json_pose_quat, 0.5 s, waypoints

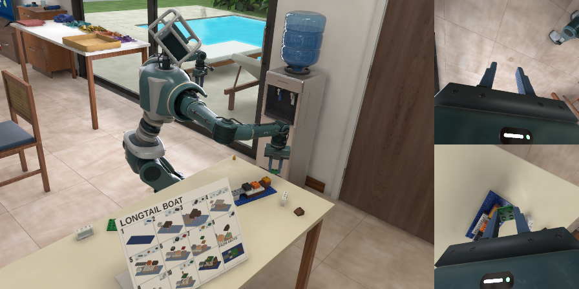R 366 -501 99, 0 0 -100, 81 -59 0, 31. L 450 520 156, -1 0 -100, -86 -51 0, 41. Base. Camera -566 -1661 967, 42 78 -46, 89 -45 6
{"right": {"position": [0.366, -0.501, 0.099], "rotation": [0.001, 0.892, 0.452, 0.001], "gripper": 0.031}, "left": {"position": [0.450, 0.520, 0.156], "rotation": [0.000, 0.868, -0.496, -0.004], "gripper": 0.041}, "base": [0.000, 0.000, 0.000]}

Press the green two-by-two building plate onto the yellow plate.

{"right": {"position": [0.342, -0.497, 0.097], "rotation": [0.000, 0.984, 0.179, 0.000], "gripper": 0.012}}
